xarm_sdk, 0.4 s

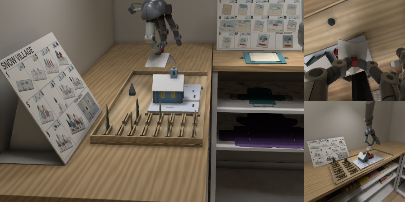R 620 -178 173, -10 -2 -99, -44 -89 7, 7, tips 0 -16 175, 30 96 176, 0 14 178, -30 95 176. Base. Camera 524 1552 531, 7 -95 -31, -100 -7 -2
arm.set_servo_cartesian([620.3, -178.2, 173.3, 176.2, 4.4, -26.6])
arm.set_gripper_position(38)
arm.move_thumb(0.0, -15.9, 175.1)
arm.move_index(30.3, 95.7, 175.8)
arm.move_middle(0.0, 14.1, 177.5)
arm.move_ring(-30.3, 94.9, 175.8)
base.move(0.0, 0.0, 0.0)

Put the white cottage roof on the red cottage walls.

arm.set_servo_cartesian([592.2, -135.7, 162.1, 176.1, 6.5, -10.4])
arm.set_gripper_position(0)
arm.move_thumb(0.0, 11.3, 160.4)
arm.move_index(30.3, 95.3, 176.0)
arm.move_middle(0.0, -27.9, 150.6)
arm.move_ring(-30.3, 95.0, 175.5)
